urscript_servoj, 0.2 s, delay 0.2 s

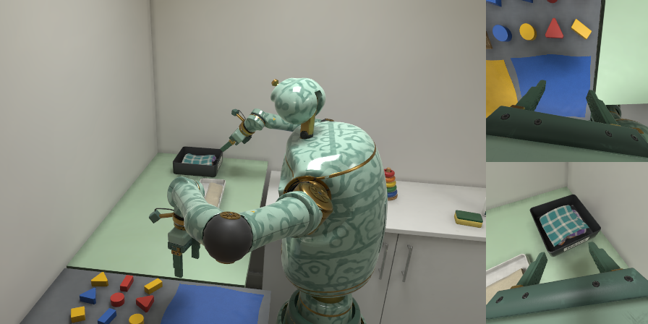R joints 135 112 -118 124 -152 76 10, 445 -566 157, 64 -33 -69, -27 -94 19, 80. L joints 134 63 -121 132 -110 94 22, 399 267 138, 0 0 -100, -24 -97 0, 78. Torso joints 229. Base. Camera 128 1188 857, 13 -91 -40, -99 -15 3
servoj([2.3540, 1.9595, -2.0581, 2.1698, -2.6488, 1.3192, 0.1762]) # right
rq_move(69) # right
servoj([2.3392, 1.1041, -2.1135, 2.2996, -1.9249, 1.6469, 0.3770]) # left
rq_move(73) # left
set_torso([0.229])
set_base([0.000, 0.000, 0.0000])

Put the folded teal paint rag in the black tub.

servoj([2.3881, 2.2543, -2.0745, 2.2698, -2.6420, 1.0507, 0.2091]) # right
rq_move(53) # right
servoj([2.3377, 1.1019, -2.1128, 2.2961, -1.9236, 1.6465, 0.3757]) # left
rq_move(55) # left
set_base([0.000, 0.000, 0.0001])
